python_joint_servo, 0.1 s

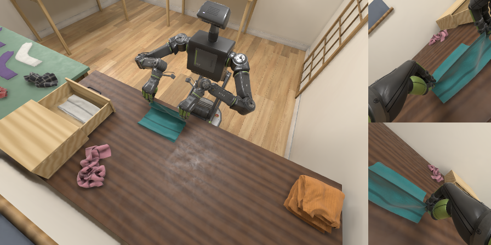R joints 66 40 -52 118 36 -92 56, 535 -155 99, 25 0 -97, 97 2 25, 0, tips 14 42 122, 22 48 125, 5 46 125, -13 47 121, -27 49 109. L joints 71 33 -59 114 39 -84 52, 536 68 102, 26 -7 -96, -93 25 -27, 0, tips 17 -42 124, 24 -50 126, 3 -46 125, -12 -47 121, -28 -49 109. Torso joints 245. Base. Camera 1057 329 886, -51 -24 -83, -49 87 5
right.servo_j([1.153, 0.701, -0.916, 2.057, 0.627, -1.601, 0.975])
right.gripper.move(0.000)
right.move_thumb(0.014, 0.042, 0.122)
right.move_index(0.022, 0.048, 0.125)
right.move_middle(0.005, 0.046, 0.125)
right.move_ring(-0.013, 0.047, 0.121)
right.move_little(-0.027, 0.049, 0.109)
left.servo_j([1.240, 0.572, -1.033, 1.992, 0.681, -1.465, 0.915])
left.gripper.move(0.000)
left.move_thumb(0.017, -0.042, 0.124)
left.move_index(0.024, -0.050, 0.126)
left.move_middle(0.003, -0.046, 0.125)
left.move_ring(-0.012, -0.047, 0.121)
left.move_little(-0.028, -0.049, 0.109)
torso.move(0.245)
base.move(0.000, 0.000, 0.000)

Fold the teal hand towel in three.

right.servo_j([1.194, 0.664, -0.905, 1.923, 0.724, -1.581, 0.877])
right.move_thumb(0.020, 0.076, 0.102)
right.move_index(0.018, 0.025, 0.113)
right.move_middle(0.005, 0.034, 0.118)
left.servo_j([1.285, 0.522, -1.027, 1.849, 0.777, -1.480, 0.837])
left.move_thumb(0.017, -0.062, 0.116)
left.move_index(0.020, -0.037, 0.120)
left.move_middle(0.004, -0.042, 0.123)
